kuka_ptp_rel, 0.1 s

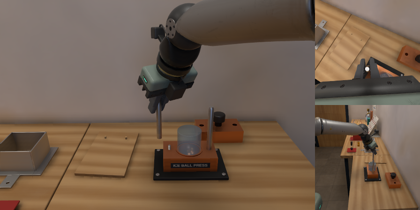R joints -39 15 -8 88 3 47 -2, 552 329 148, 43 28 -86, 54 -84 0, 11. Torso joints 271. Base. Camera -30 305 409, 91 3 -40, 3 -100 -2

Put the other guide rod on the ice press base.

PTP_REL {A1 0.26, A2 -1.17, A3 -0.08, A4 1.57, A5 -0.01, A6 -0.14, A7 -0.29}
GRIP(0.2)
